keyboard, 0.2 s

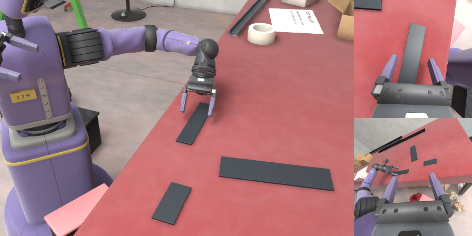R -299 327 648, 95 29 -12, -21 31 -93, 68. L 55 582 853, -19 71 -68, -96 0 27, 68. Camera 1240, 0 58 81, 100 0 0

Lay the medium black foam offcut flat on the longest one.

-
